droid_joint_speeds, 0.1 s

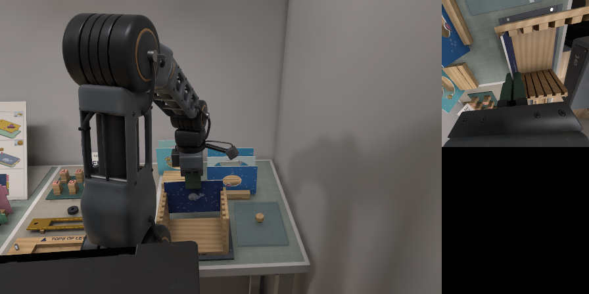R joints 19 3 129 -1 48 -107, 367 -108 145, 0 -1 -100, -100 4 0, 1. Torso joints 516. Camera -345 -112 632, 88 -8 -48, -9 -100 0

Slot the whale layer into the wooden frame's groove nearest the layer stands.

[0.01, 0.24, 0.09, 0.00, -0.32, 0.00, 1.00, 0.000]
